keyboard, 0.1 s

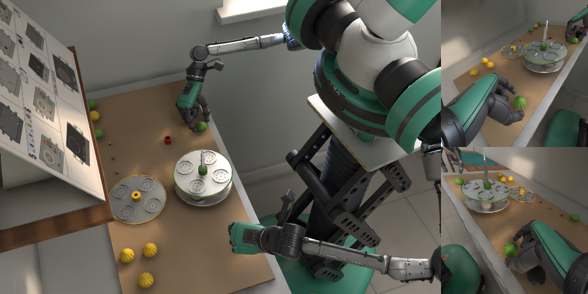R -62 1120 1034, 32 90 -28, -66 0 -75, 28, tips 15 17 125, 15 76 126, 7 44 74, -10 40 66, -22 39 60. L 72 1083 612, 8 91 41, 98 0 -19, 27, tips 15 -18 125, 15 -76 126, 7 -44 74, -10 -40 66, -22 -39 59. Base. Camera 1152, 0 77 64, 100 0 0

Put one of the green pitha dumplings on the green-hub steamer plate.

-
